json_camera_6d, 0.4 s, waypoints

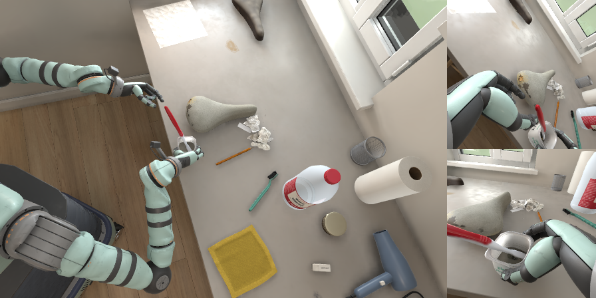R -124 0 980, -17 -34 92, 98 -4 17, 54, tips 13 7 104, 18 73 105, 3 73 106. L -213 -150 929, 78 62 7, -32 50 -80, 21, tips 13 -16 104, 13 -63 105, 5 -36 62. Camera 975, 15 -34 -93
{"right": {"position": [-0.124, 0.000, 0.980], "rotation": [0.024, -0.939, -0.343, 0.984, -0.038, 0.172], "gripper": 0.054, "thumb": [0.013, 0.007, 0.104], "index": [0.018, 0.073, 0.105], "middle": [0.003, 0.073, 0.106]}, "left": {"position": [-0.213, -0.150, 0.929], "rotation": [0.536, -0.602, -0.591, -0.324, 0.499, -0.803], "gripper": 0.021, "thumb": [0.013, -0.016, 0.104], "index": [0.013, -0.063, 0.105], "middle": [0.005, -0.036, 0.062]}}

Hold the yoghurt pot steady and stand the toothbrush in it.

{"right": {"position": [-0.126, 0.001, 0.981], "rotation": [0.147, -0.935, -0.324, 0.986, 0.113, 0.121], "gripper": 0.039, "thumb": [0.013, 0.012, 0.104], "index": [0.018, 0.068, 0.105], "middle": [0.003, 0.073, 0.106]}, "left": {"position": [-0.201, -0.151, 0.939], "rotation": [0.574, -0.728, -0.375, -0.133, 0.369, -0.920], "gripper": 0.020, "thumb": [0.013, -0.016, 0.104], "index": [0.013, -0.063, 0.105], "middle": [0.005, -0.036, 0.062]}}
